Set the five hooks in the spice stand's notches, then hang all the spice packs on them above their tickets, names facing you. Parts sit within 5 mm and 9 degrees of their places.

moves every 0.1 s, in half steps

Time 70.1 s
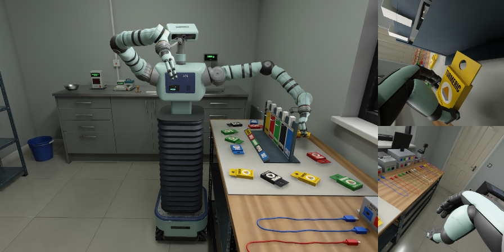C519 R486528485534594497497498400035t512516604i518563605m503563605e412496555 L660611533527593476558504581051t513496604i518432605m503432605e622529604

L472430501505534516500
L470428500508534516500
L468426498508534516500
L467428500508532516500
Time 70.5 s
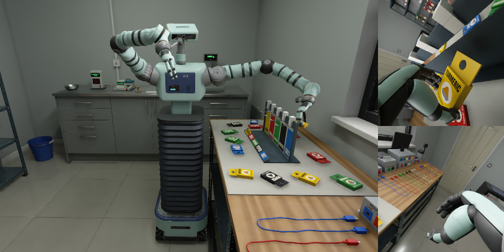C519 R487528485534594497497498400035t512516604i518563605m503563605e412496555 L653595533507597476578510562051t513496604i518432605m503432605e621527603

L464432500508532516500
L460436502509534514500
L455438503509534514500
L452440504509534514500
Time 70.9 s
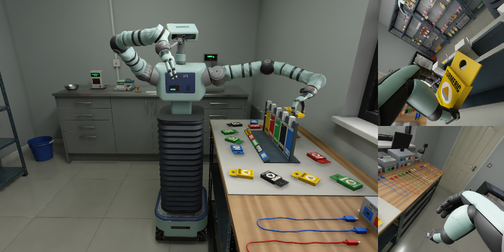C519 R487528485534594497497498400035t512516604i518563605m503563605e412496555 L646583533494598482588514545051t513496604i518432605m503432605e620528599

L449442504510534513500
L444450505511536511500
L440458507510536510500
L434468510511534509500
